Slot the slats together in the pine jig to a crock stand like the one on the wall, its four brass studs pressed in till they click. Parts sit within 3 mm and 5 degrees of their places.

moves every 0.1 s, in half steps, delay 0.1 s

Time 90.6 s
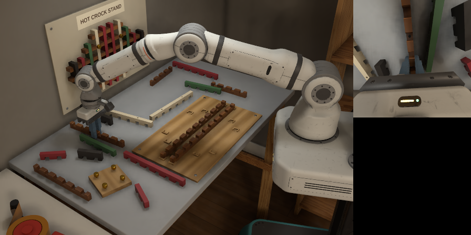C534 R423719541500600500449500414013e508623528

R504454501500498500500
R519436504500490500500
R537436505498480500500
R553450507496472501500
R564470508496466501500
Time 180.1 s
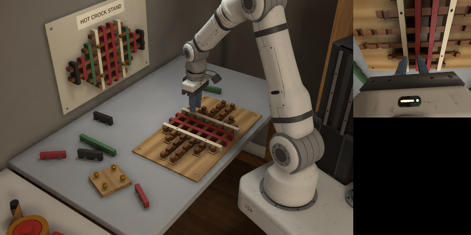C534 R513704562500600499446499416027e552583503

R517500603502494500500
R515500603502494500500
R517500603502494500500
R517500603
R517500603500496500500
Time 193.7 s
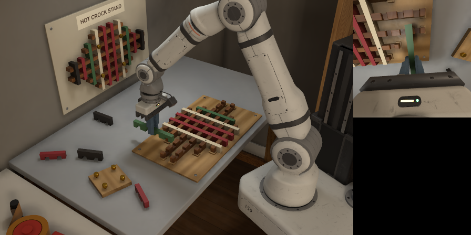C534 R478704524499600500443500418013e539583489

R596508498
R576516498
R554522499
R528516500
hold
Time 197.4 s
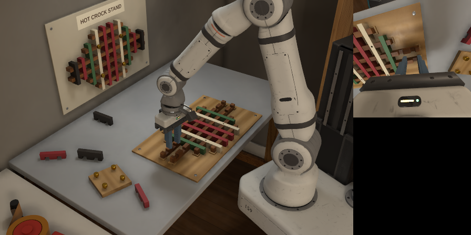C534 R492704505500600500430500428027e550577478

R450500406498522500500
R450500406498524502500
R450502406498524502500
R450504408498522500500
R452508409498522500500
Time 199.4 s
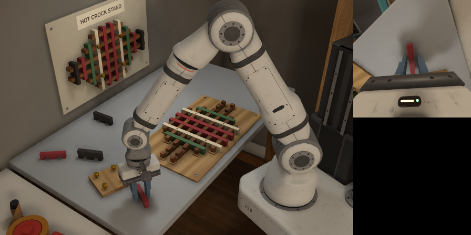C534 R471719464500600500410500457027e528586465

R500500500
hold
R500500500500500500473
hold
hold
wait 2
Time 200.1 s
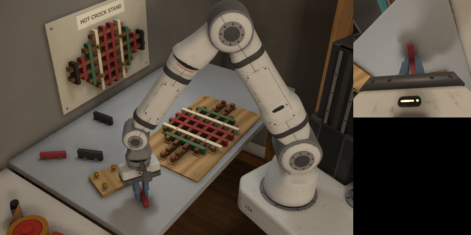C534 R471719464500600500410500457014e527586465

hold
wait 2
R500478500
R502454504
R515436524500494500500
R526432549500486500500
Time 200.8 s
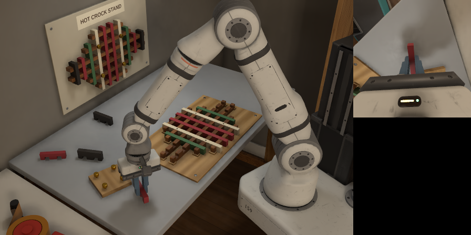C534 R471712464500600500410500457013e531584465

R536450574500480500500
R544476589500476500500
R546494595502474498500
R549498597502474498500
R549500597502474500500
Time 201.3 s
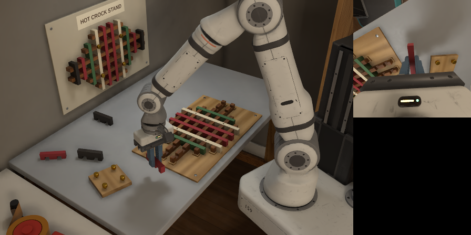C534 R481703486500600500421500439013e545578472

R549502597502474500500
R549504597502472500500
R546508593502474500500
R538518576502478498500
R527524555502484498500
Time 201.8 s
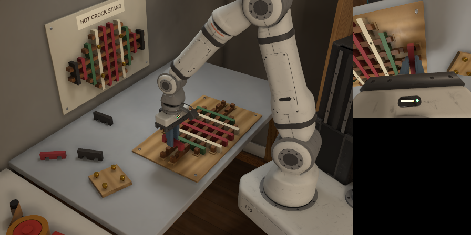C534 R494704511499600499437499422013e550577480

R512518531502490500500
R505508509
hold
hold
R498510502
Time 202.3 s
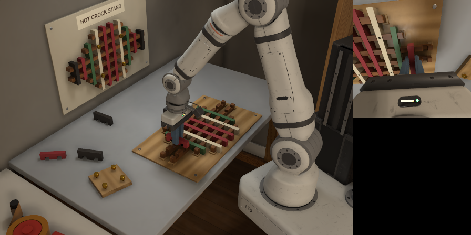C534 R496708516500600500442500418013e549578484

R500520502500500498500
R500524500
R500522498
R500518500
R500516500
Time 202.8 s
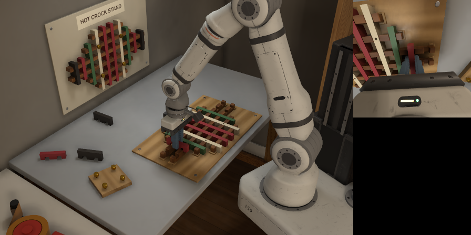C534 R496713516501600500442500418013e545580486

R500516500
R500516500
R500514500
R500512500
hold
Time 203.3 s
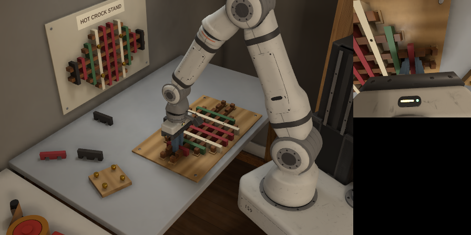C534 R497717516500600500442500418013e542581488

R500506500
hold
hold
R500506500500500500514
hold
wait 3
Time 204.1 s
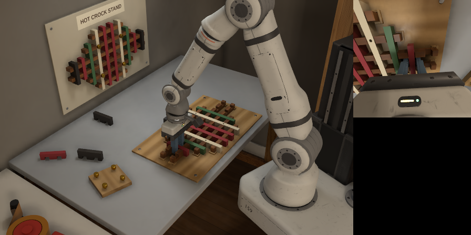C534 R497717516501600500442500418025e542582488

hold
hold
hold
R500478500
R494454501
R471440498500496500500
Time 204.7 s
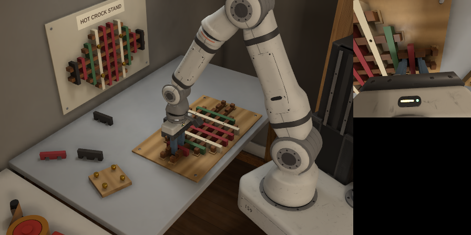C534 R496716516501600500442500418027e543581487

R443442495502492500500
R417460494504486498500
R402482492504482498500
R396496493504480498500
R394500493504480498500
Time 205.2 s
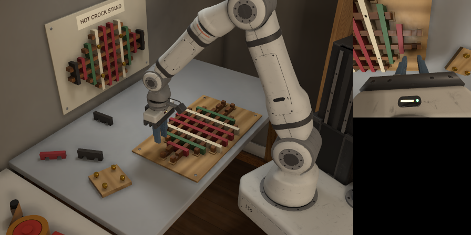C534 R480704515501600502450503413027e540581484

R394500493504478498500
R394500493506478499500
R394500493506480499500
R394498491504480499500
R392500492504480499500
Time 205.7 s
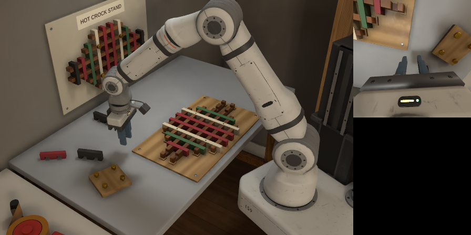C534 R454704513503600507467507406027e522591485

R394500493506480501500
R394500493506478501500
R394500493504478501500
R394500493504480501500
R394500493506480501500
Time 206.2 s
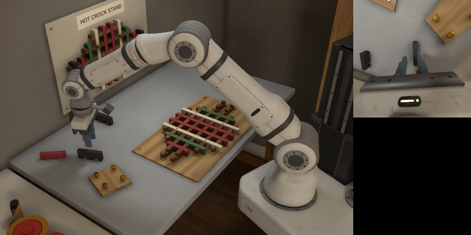C534 R423704511502599512487512402027e504607484

R394502493506480501500
R397504495506480501500
R415512497504484501500
R437520500502488502500
R466514502502492502500
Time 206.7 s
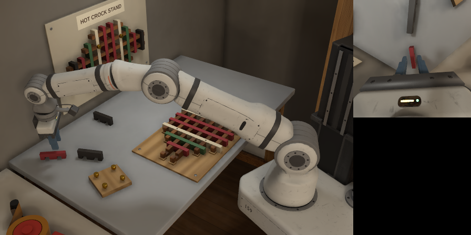C534 R396705509500599517505517401027e487633483

hold
hold
hold
R500520502
R502540504
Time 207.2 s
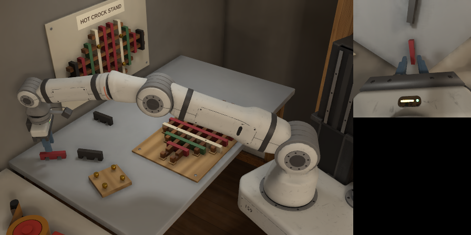C534 R392707509498598517508517402027e484641483

R501548508
R501540508
R501530506
R501520504
R498510502
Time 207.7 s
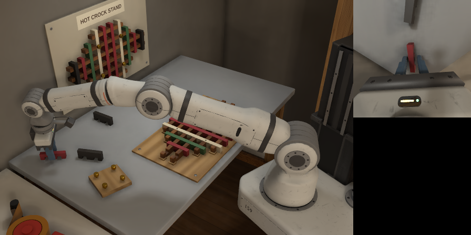C534 R392717511499598517508517402027e483644484

hold
hold
hold
hold
R502500500500500500473
hold
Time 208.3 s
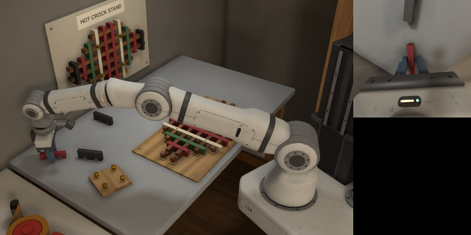C534 R392719511498598517508518402027e483645484

hold
hold
hold
hold
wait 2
R499476496
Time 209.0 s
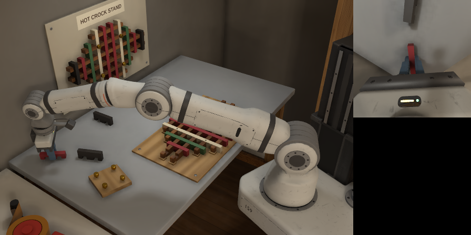C534 R392719511498598517508518402013e483644484

R505452495
R530432500498504500500
R558432513498508500500
R582448528498512500500
R596476538496514499500
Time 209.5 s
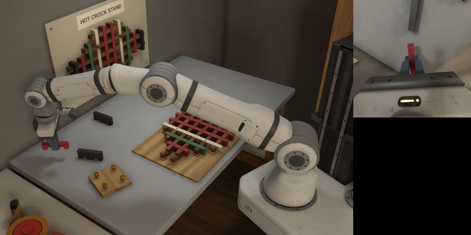C534 R398707511498599517505517402013e489630484

R602494543496514499500
R605498547496514499500
R605498545496514499500
R603500545496514499500
R603500545496514499500
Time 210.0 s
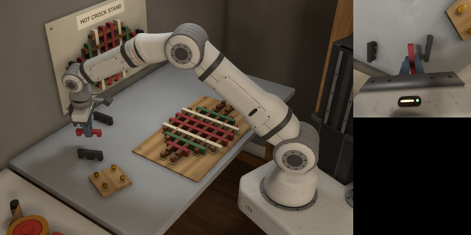C534 R425703523500599513493513401013e506607489

R603500545496514501500
R603500545498514500500
R603500545498514498500
R603498545496514499500
R603500545496514501500
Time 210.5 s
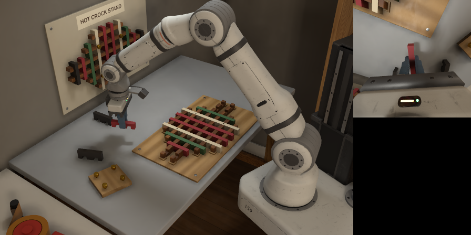C534 R453704535502599510480510403013e522594494

R603500545496514501500
R603500545498514500500
R603498545498516500500
R602498543498514500500
R603500545496514501500
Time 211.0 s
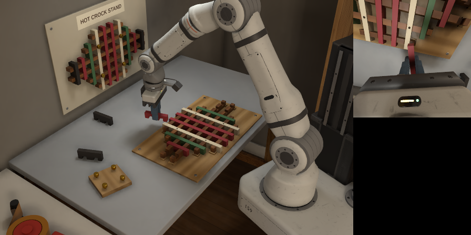C534 R480704548502600507466507406013e537587498

R603500545496514501500
R603500545498514498500
R603500545498514498500
R603500545498514500500
R601500548498514500500
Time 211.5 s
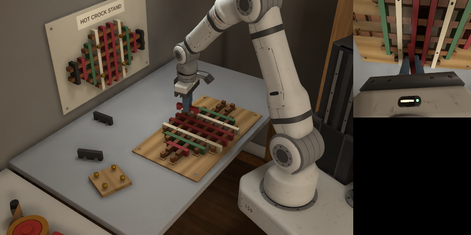C534 R508704560501600503454503411013e550583502

R601502546498514500500
R598506544496514501500
R581516536498512500500
R558524527500508500500
R528518515500504500500
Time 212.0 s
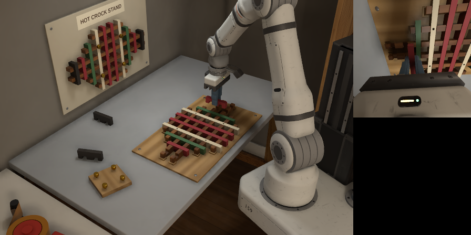C534 R534705571500600500444500417013e560583508

R509506505500502500500
hold
hold
hold
R498508498
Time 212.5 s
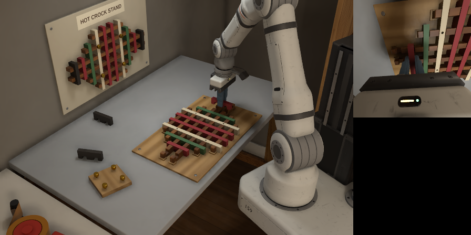C534 R537708573500600500442500419013e561584510

R496518499498500500500
R496524501
R498522500
R500518500
R500516500
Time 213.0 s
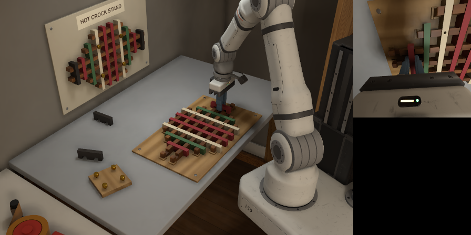C534 R537712573500600499442499419013e560586513

R500514500
R500514500
R500518500
R500514500
R500508500
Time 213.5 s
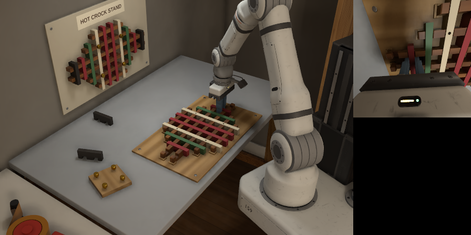C534 R537717573500600499442499419013e559588516

hold
hold
R500504500500498500514
hold
hold
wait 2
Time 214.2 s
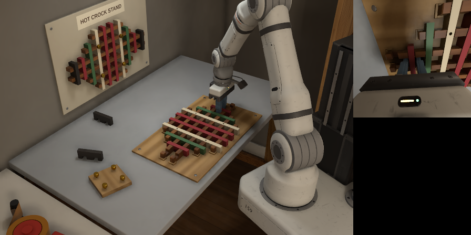C534 R537717573500600499442499418025e559588516

hold
hold
hold
R500476498
R494454499
R467440498
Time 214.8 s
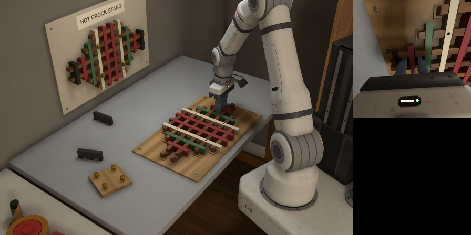C534 R537714573500600499442499418027e559587515

R437442496
R410462493
R394484491500498500500
R388498492
R388500492
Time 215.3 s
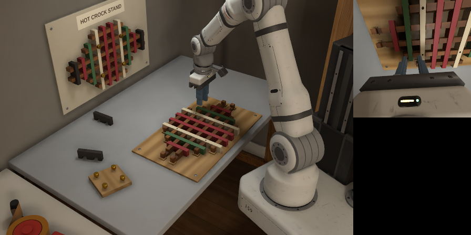C534 R516704571500600499443500418027e554586509

R388498492500498502500
R388500490
R388500490
R388500492500498502500
R390500492
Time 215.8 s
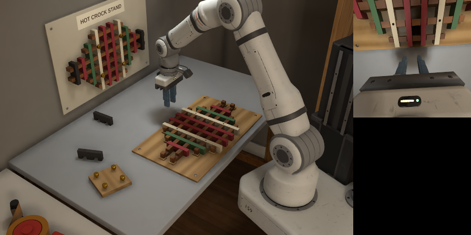C534 R486704569500600500444500417027e539592511

R390500492500498500500
R388500492500498500500
R388500492500498502500
R388500492500498502500
R390500490
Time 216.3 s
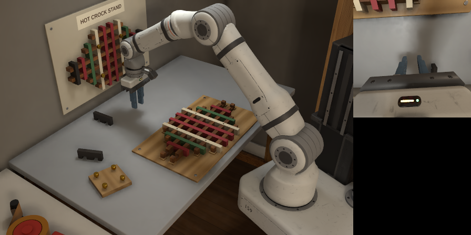C534 R456704567500600500446500416027e522604513

R388502490500498502500
R392502492
R408506493
R431508495
R464506499
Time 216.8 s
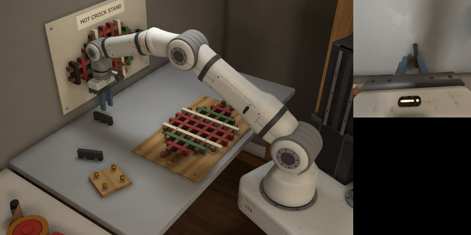C534 R428705564500600500447500415027e506623515

R488502500500498500500
hold
hold
R500518500
R498536498
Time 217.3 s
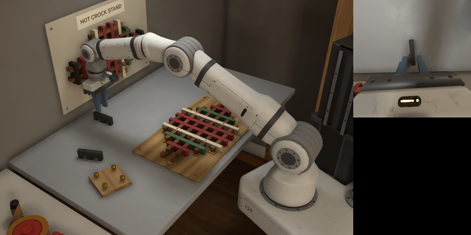C534 R425706564500600500447500415027e502628515

R498546498
R500542498
R500532500502500502500
R500522500
R500510500
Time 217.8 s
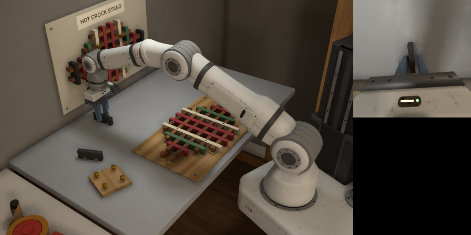C534 R425716564500600500447500415027e501631516

hold
hold
hold
R500500500500500500473
hold
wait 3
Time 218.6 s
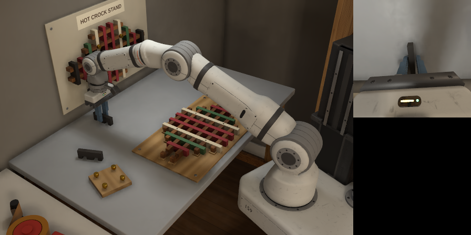C534 R425717564500600500447500415017e501632516

hold
hold
hold
R500476500
R506452501
R529432504
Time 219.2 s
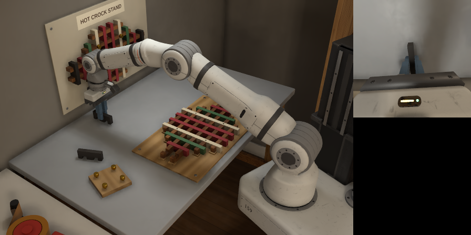C534 R425714564500600500447500415013e501631515

R555430507
R582448512
R599474514
R607492517
R609498516500502498500
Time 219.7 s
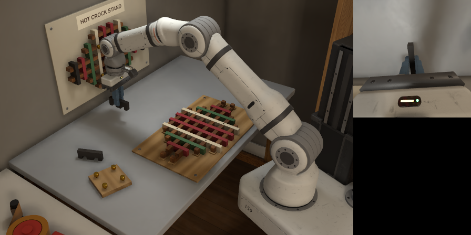C534 R444701567499600501447500415013e513613514

R609500514
R607500515500502498500
R607498515
R607498517500502500500
R609500516
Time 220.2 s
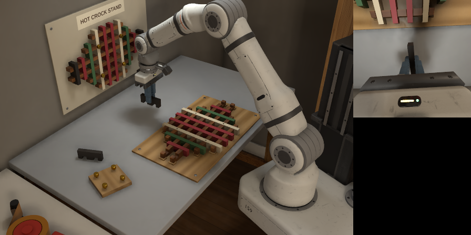C534 R473701571500600500446500416013e530598513

R609500516500502498500
R607500515500502498500
R607498515500502498500
R607498517500504498500
R607500517
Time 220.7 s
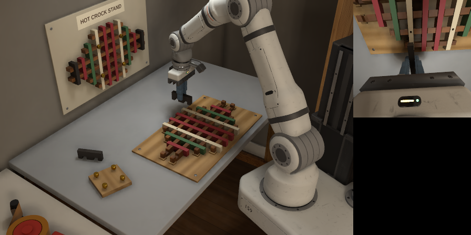C534 R503701575500600500444500417013e545590512

R607500517
R609500514500502500500
R609502514
R605506515500502498500
R584516513500502498500
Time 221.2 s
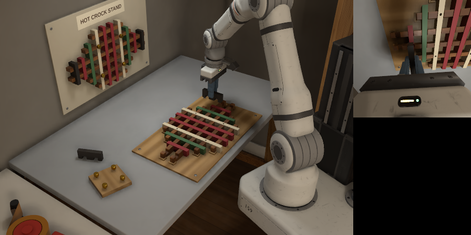C534 R532702579499600500443499418013e558585511

R560524511
R531518504
hold
hold
hold
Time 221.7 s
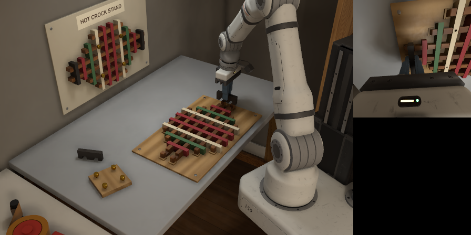C534 R542705581500600500442500419013e563586513

R498510500
R498520502
R498524502
R500522500
R500518498
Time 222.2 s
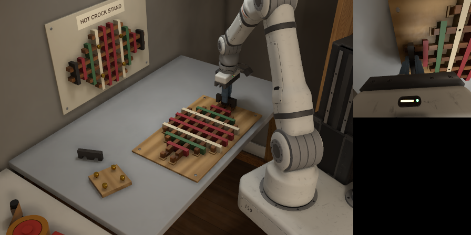C534 R542709582500600500442500419013e563587515

R500516500
R500514500
R500514500
R500514500
R500514500
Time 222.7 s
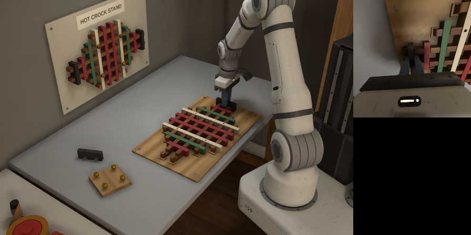C534 R542714581500600500442500419013e562589518

hold
R500504500
hold
hold
R500504500500500500514
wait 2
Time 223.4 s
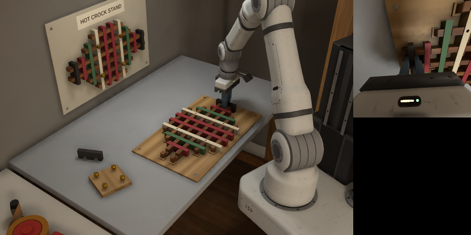C534 R542715581499600500442500419018e562589519

hold
hold
hold
R500478500
R496456497
R472448483
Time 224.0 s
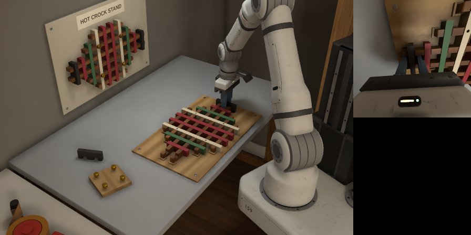C534 R542714581500600500442500419027e562589518

R445454467500496500500
R424470455498492500500
R415488448498492500500
R411498447500492500500
R408500445500490500500
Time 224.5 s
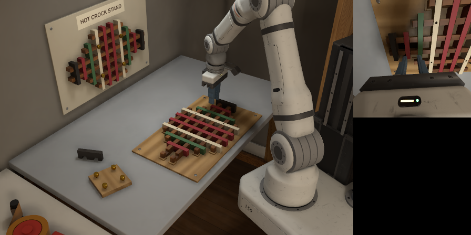C534 R527704572500600500445500416027e558584509

R410500445500490500500
R411500447498490500500
R411500447498490502500
R411500447500490502500
R409500447500490502500
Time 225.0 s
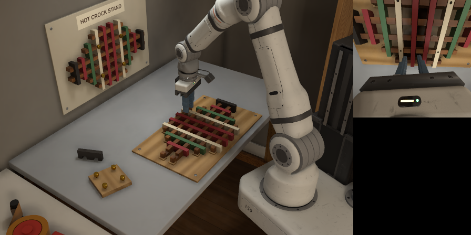C534 R503704558500600500453500412027e548584503

R409500447500490500500
R411500447498492500500
R411500447498492502500
R411500447500490502500
R410500445500490500500
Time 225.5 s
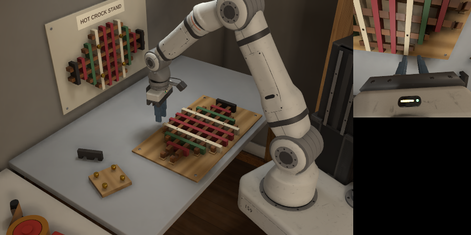C534 R479704544500600500461500408027e537587498

R410500445500490500500
R411500447500490502500
R411498447498490502500
R411500447498490500500
R411500447500490500500
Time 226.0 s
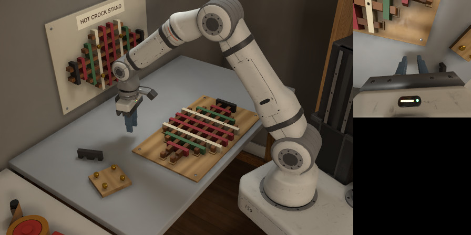C534 R455704529500600500470500405027e524593494

R411500447500490502500
R411500447500492502500
R413502449500492500500
R426506455500492500500
R443508467498494502500
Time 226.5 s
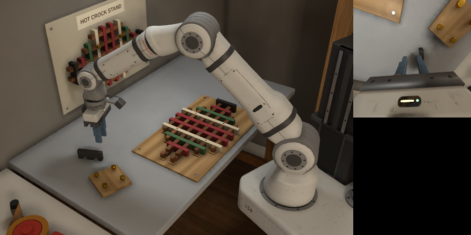C534 R431704515501600501478501402027e510603489

R469506482
hold
hold
hold
R500518502
